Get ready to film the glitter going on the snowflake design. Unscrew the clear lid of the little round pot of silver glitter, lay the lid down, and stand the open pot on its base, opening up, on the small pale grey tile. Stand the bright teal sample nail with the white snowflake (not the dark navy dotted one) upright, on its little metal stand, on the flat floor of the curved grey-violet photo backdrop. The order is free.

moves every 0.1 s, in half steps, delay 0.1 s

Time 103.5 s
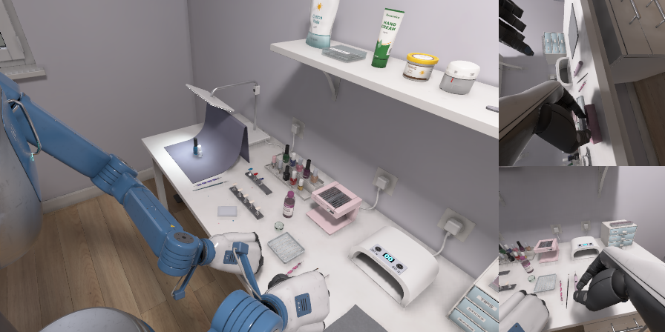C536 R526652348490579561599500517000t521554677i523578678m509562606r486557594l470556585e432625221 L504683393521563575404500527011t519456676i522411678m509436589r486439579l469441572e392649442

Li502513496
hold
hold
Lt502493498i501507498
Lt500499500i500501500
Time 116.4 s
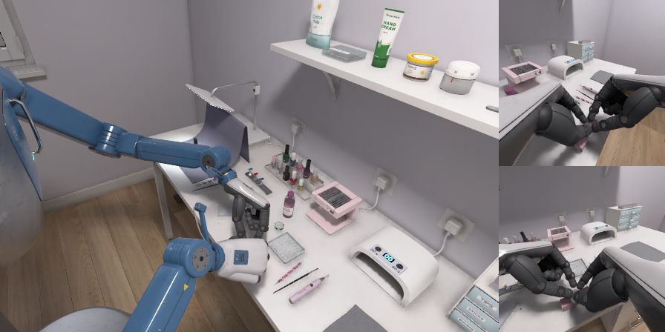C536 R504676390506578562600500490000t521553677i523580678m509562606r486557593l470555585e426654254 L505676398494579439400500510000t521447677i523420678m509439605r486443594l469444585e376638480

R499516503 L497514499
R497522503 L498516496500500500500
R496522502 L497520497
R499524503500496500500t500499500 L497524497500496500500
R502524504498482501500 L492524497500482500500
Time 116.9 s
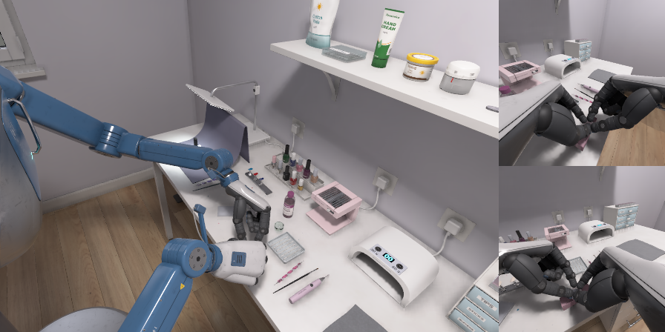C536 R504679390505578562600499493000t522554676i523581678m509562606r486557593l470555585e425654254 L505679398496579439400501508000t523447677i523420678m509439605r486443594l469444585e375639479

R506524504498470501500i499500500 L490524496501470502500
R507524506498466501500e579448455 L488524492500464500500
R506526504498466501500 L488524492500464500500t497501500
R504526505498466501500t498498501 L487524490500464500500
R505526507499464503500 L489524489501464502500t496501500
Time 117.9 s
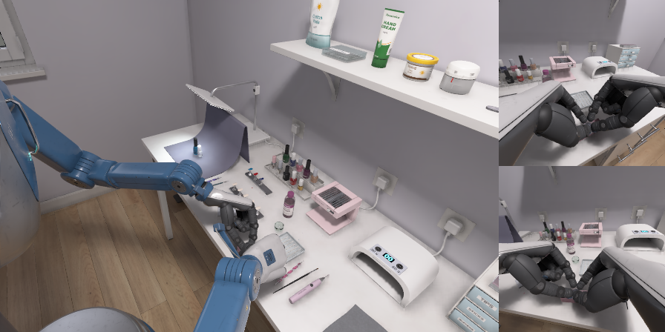C536 R507678391468578553586500552000t523553677i523579678m509562606r486557593l470555585e468618237 L502678398532578446413501450000t523447676i523419678m509439605r486443594l469444585e355660455

R499526509497466499500 L493526488501462502500t498498500i500504499r500500499l501500499e478536405
R501526508497466499500t496498500i499502501 L493526488503462501500t499495499i501507498m500500496r500500496l501500497e481530406
R499526507500472500500 L493526488503466501500t500490497i502511496m500501495l501499496
R497526503500484500500i499503500 Lm500500495r500500496l501499496
R494524500t495499500i498504500 L500524494502492504500t499491498i501510497m500500495r500500496l501499496
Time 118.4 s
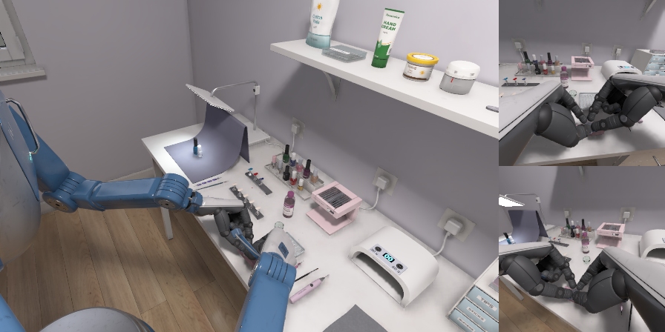C536 R508678392455578543569500573000t523552677i523579678m509562606r486557593l470555585e481607242 L501678397545578457430501429000t524446676i523420678m509439600r486443590l470443581e350666437

R492518501 L502516495t499491498m500500495r500499496
R492510501t494499500i498504501 L502510495t499489497i502512496m500500496r500499496l500499497
R492506501 L500506496t499491497i501510497m500500496r500499496l500499497
R492500501t498503499i500499499m500500499l500500499 L500500496t499493498i501506498m500500496r500499496l500499497
R494494500t500507498i501493498m500500496r500500496l500500496 L500496496t500495499i501504499m500500496r500499496l500499497
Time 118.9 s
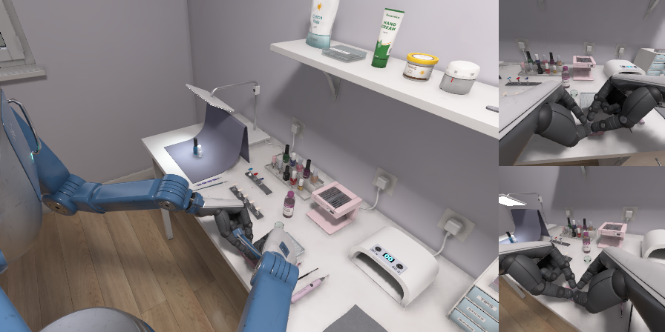C536 R507678392455578542569501572000t521553676i523581678m509562605r486557593l470555584e481607241 L501678397544579458431500428000t522447676i523421678m510438593r486441582l470441575e351666435

R496488500m500499495l501500496 L497490497t499497499i500503499m500498498r499498498
R500482496t501509497i502490497m500500495r500500496l501501496 L492482501t499498499i500501499m500499500r499499500l500501500e504494520
R504480494t501506498i501494498m500500495r500500496l501501496 L489480505t500501500m500500503r500500503l501501503e504492531
Rt499495502i499505502m500500503r500500503l500500503 Lt500503501i499496501m499501513r500502511l501503510e505494522
Rm500500503r500500503l500499505
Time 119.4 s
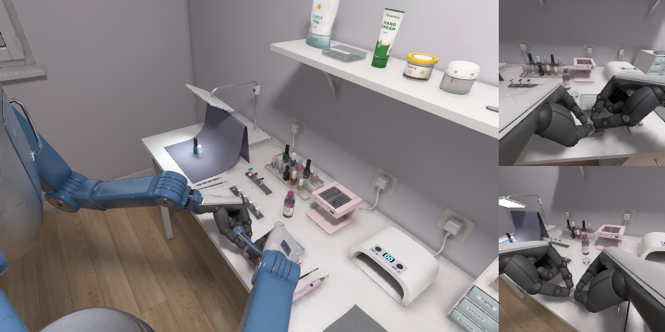C536 R508675391455579543569500572000t522556675i523576677m509562599r486557588l470556580e481605240 L500675397545579458431500427000t522446676i523422677m509438597r486442586l470443578e352665439

R496498500i499504501m500500503r500500503
R497498499t500499500m500500503r500500503l500500502 Lm500500503r500500503l500500502
Rm500500503
L496498502m500500501
R496500502
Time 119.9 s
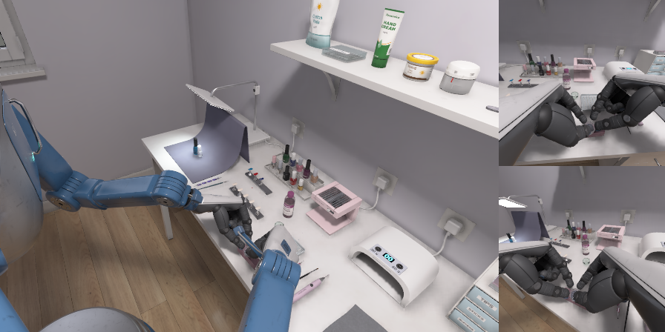C536 R508675390455579543569500572000t521552676i523580678m509562605r486557594l470556585e481605240 L500675397544579458431500428000t521447676i523420678m509439605r486443594l469444584e352665439

hold
hold
hold
R522476463489502489500 L498494501t500503500i500497500
R545454425480502478500 L498488501t500507500i499493500
R557442407475502471500 L497484499t500509500i499490500
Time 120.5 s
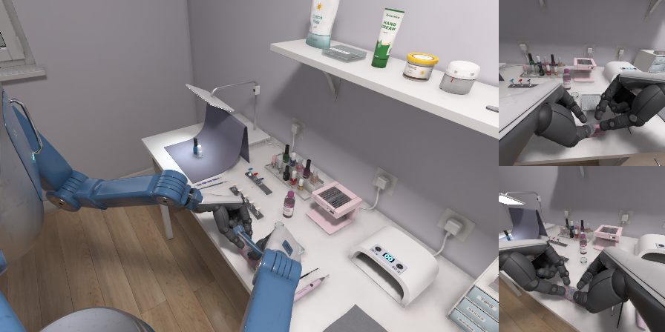C536 R515670380464586536570500571000t521552676i523580678m509562605r486557594l470556585e482597235 L500674397544579458431500428004t521452676i522416678m509438606r486443594l469444584e352665439

R553446409474502474500 L498488496502502499500t500511500i499489500
R556446410474504474500 L505492496511512506500t500511500i499489500
R553450418475502476500 L509494496523522514500t500509500i499491500
R533466449483500485500 L512496493529528518500
R512486482493500494500 L513498490533530521500
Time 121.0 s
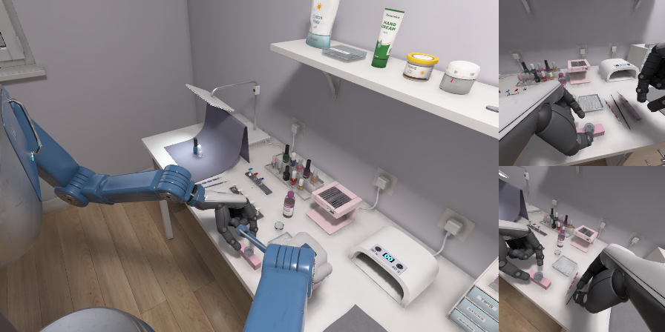C536 R527660361482596519571500570000t521552676i523580678m509562605r486557594l470556585e480578225 L502673396530589466420505440024t521465676i521402678m509438606r486443594l469444584e361661445

R499498498497500499500 L513500490533532521500
R497498499 L512500488533532521500e582456535
L511502489533532521500
L511502489533530521500
L509504490530528520500
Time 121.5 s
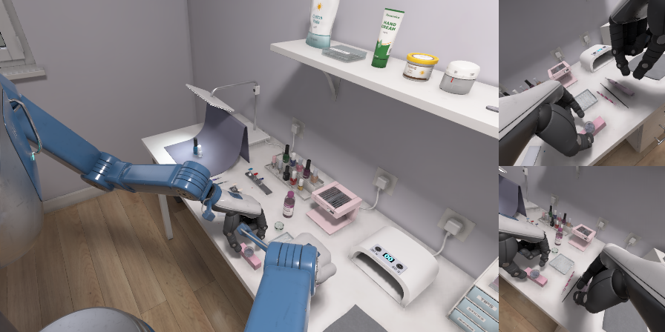C536 R528660360482597519572500570000t521552676i523580678m509562605r486557594l470556585e480578225 L504675394506599492406503466025t521466676i521402678m509438606r486443594l469444584e381651452

L507506491524524516500
L504514494515514509500
L501518497
L497522499
L496522502
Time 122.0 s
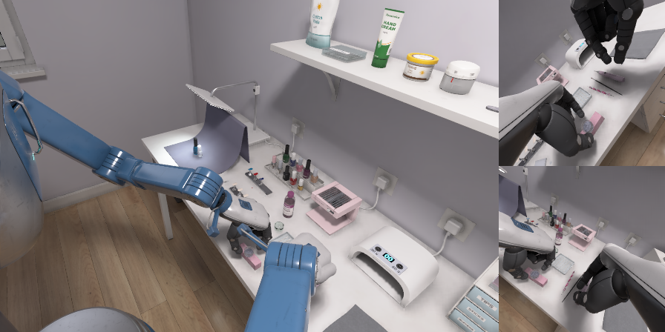C536 R528660360482597519571500570000t521552676i523580678m509562605r486557594l470556585e480578225 L505680394500600501403500475025t521466676i521402678m509438606r486443594l469444584e388647452

L498514501
hold
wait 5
R496496502
hold
hold
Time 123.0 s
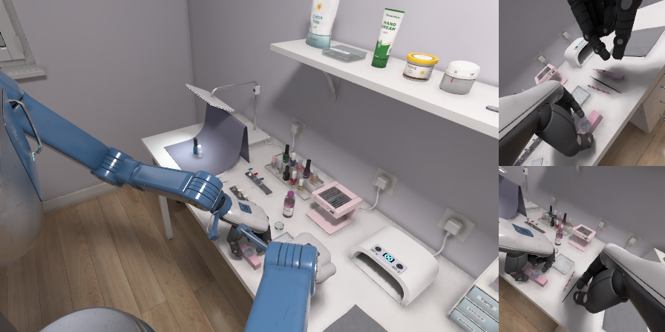C536 R527659360482597519571500570000t521552676i523580678m509562605r486557594l470556585e480578225 L505682394500600500403500475025t521466676i521402678m509438606r486443594l469444584e387648452

R497496499
hold
Lt500496500i500502500
Lt500493500i500506500
Lt500490500i500509500
Lt500491500i500510500
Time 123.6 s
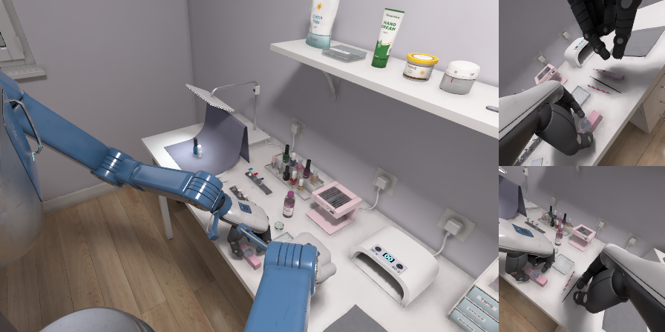C536 R527659360482597519571500570000t521552676i523580678m509562605r486557594l470556585e480577225 L505682394500600500403500475015t521459677i522407678m509438605r486443594l469444584e387648452

Lt500497499i500503499m500500499r500500499
Lt501493498i501507498m500500496r500500496l501500497
Lt501487496i502512496m500501495l501499496
Lm500500495r500500496
Lt501486496i502513496m500500495r500500496l501499496
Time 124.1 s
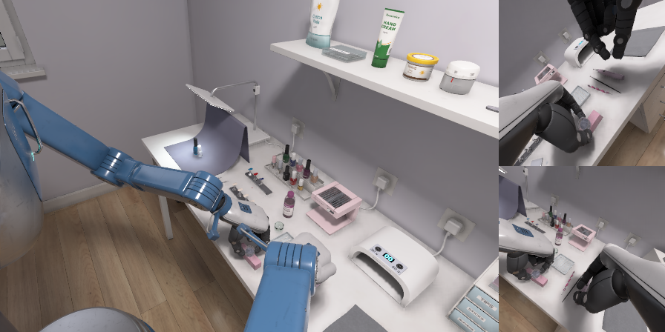C536 R527659360482597519571500570000t521552676i523580678m509562605r486557594l470556585e480577225 L505682394500600500403500475011t521457676i522410677m509439600r486443589l470443581e387648452

Lm500500496r500499496
Lm500500496r500499496l500499497
Lm500500496r500499496l500499497
Lm500500496r500499496l500499497
Lm500500496r500499496l500499497
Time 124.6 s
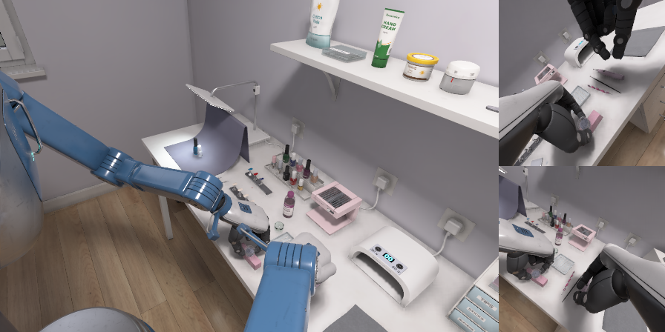C536 R527659360482597519571500570000t521552676i523580678m509562605r486557594l470556585e480577225 L505682394500600500403500475011t521457676i522410677m509438593r486441583l470442575e387648452

Ri500502501m500500501
Rt500488503i499516504m499501508 Lm500499497r499498498l500499498
Rt500465504i501534504m498513541
Rt501451502i505547501m498551566 Lm500498499r499498499
Rt501452497i511549495m499582556
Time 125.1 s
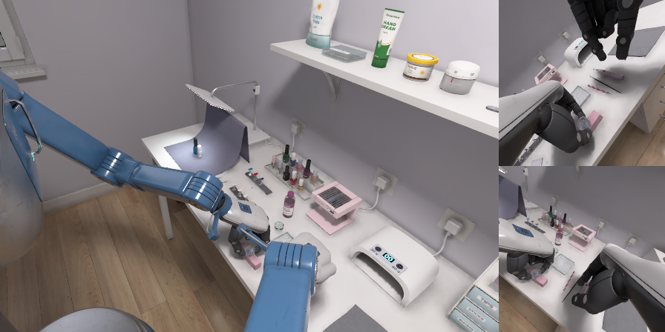C536 R527659360482597519571500570057t521519681i524617683m507578652r486557594l470556585e480577225 L505682394500600500403500475012t521456676i522410677m509437589r485439580l469440572e387648452

Rt500466494m502570525
Ri506515496m502532502
Rt500492498m502510500
hold
Rt500502501i500499500m500498501
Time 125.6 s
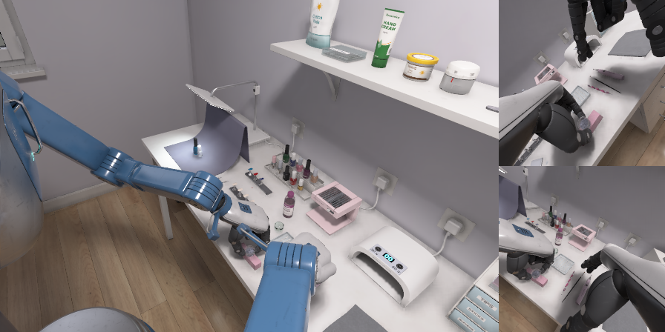C536 R527659360482597519571500570136t521484675i534649677m509648678r486557594l470556585e480577225 L505682394500600500403500475012t521456676i522410677m509436589r485439580l469440572e387648452

R492498508499502498500t500510502i500496501m500493500 L496486502
R486500519499504498500t500513502i500494501m500490500 L495468504
R481502527497506499500t500511501i500495500m500490500 L488464524e503488523
R479502528497506497500t500508500i500496498m500490500 L477478555e483490544
R481502527497506497500m500490500 L467492578e465496556
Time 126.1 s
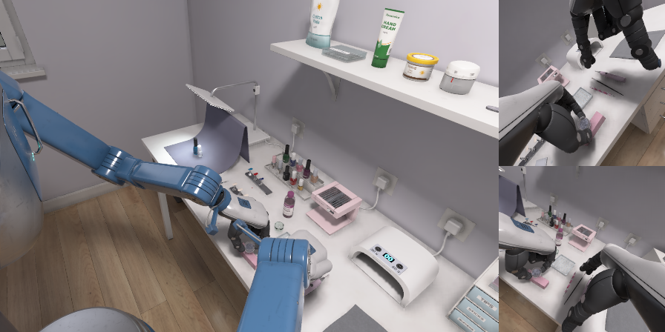C536 R525660364483597518574500567117t521497677i533634681m509636678r486557594l470556585e481583228 L504676397501600501403501475012t521456676i522410677m509436589r485439580l469440572e386646457

R479502528497504497500i501500497m500489500e509530522 L464498586e455498558
R481502527497504497500t500501498i501497499m500489500 L464498586e452494557
R481502527499506498500t500505500i500493500m500489500 L464498586e451490555
R480502525499506498500t500508500i500491500m500490500 L463498584
R480502525497506497500t500510500i500490500m500490500 L464498586
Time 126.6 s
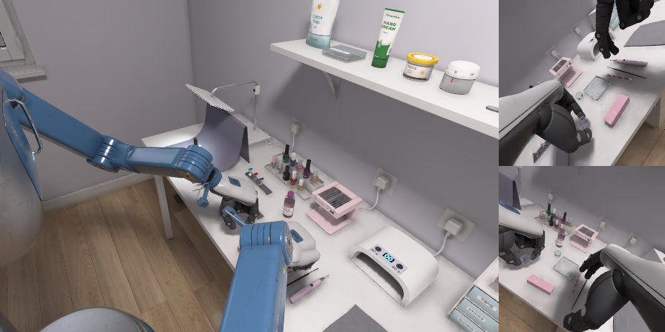C536 R521661371486597517577500563098t521504677i534629678m509618678r486557594l470556585e483590233 L495676420501600500403501475012t521456676i522410677m509436589r485439580l469440572e372645472

R481502527497506497500t500510500i500490500m500490500 L464498586
R480502530497506499500t500510500i500489500m500489500 L463498589
R479502528497504499500t500510500i500490500m500489500 L468504574
R481502527497504497500t500510500i500490500m500489500 L475516554e465488532
R481502527498506496500t500510500i500490500m500490500 L483526533
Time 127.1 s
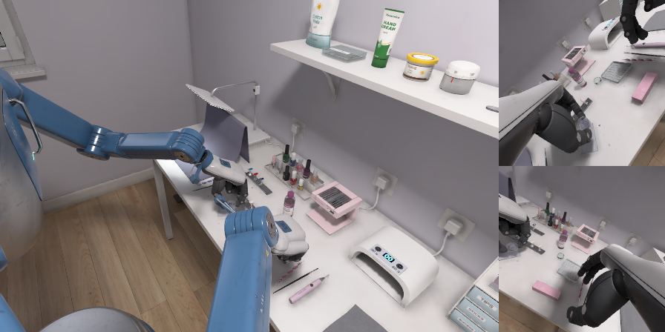C536 R517662379488598516580500559065t521520677i534612678m509600678r486557594l470556585e485600240 L487677441500600500403500475012t521456676i522410677m509436589r485439580l469440572e359642484

R480502525498506496500t500510500i500489500m500490500 L487532521
R484502519497504499500t500511500i500489500m500490500 L491526510
Rt500511500i500489500 L495512504
Rt500511500i500490500m500494500
Rt500511500i500490500m500495500
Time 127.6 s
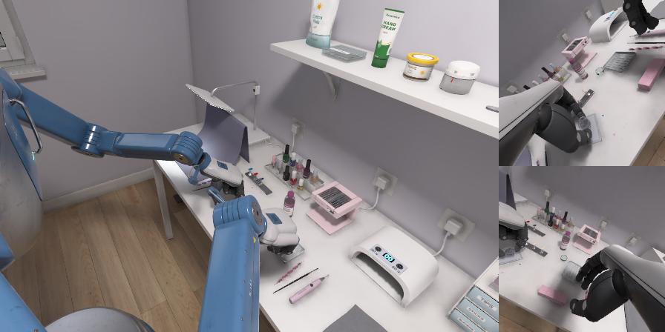C536 R514663383490598514583500556032t522537677i534594678m509586678r486557594l470556585e485605245 L485683445500600500403500475012t521456676i522410677m509436589r485439580l469440572e355642485

Rt500511500i500489500
Rt500505500i500494500
Rt500505500i500495500
Rt500504499i500498499m500498499
Rt500503500i500498500m500500499 L497502499
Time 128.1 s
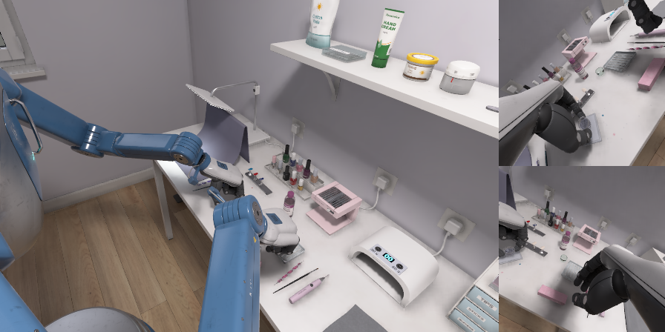C536 R514663383490598514583500556011t522549677i534582678m509581678r486557594l470556585e485605245 L485683445500600500403500475012t521456676i522410677m509436589r485439580l469440572e355643485

L495510498
Rm500501500 L492514497
L493516499
L496510500
L497504499
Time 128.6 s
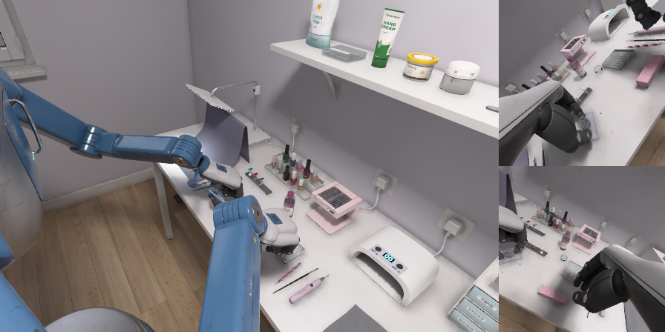C536 R514663383490598515583500556009t522551677i534581678m509581678r486557594l470556585e485605245 L484687445500600500403500475012t521456676i522410677m509436589r485439580l469440572e354644484

hold
hold
hold
Lt501488497i501512497
Lt501495499i501505499m500500503r500502503l501501502
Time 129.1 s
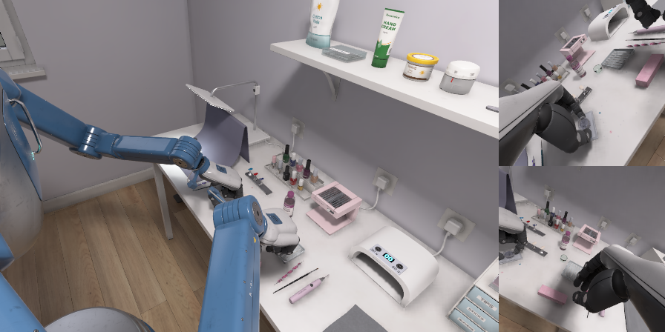C536 R514663383490598515583500556009t522551677i534581678m509581678r486557594l470556585e485605245 L484687444500600500403500475012t521456676i522410677m509436589r485439580l469440572e354644484

Lt501504500i500496500m500502510r500502506l501502506
Lt500509501i499493501r500502508l501503511
Lt500509501i499493501l501503509
Lt500508501i499493501m499500503
Lt500506500m499500503r500500503
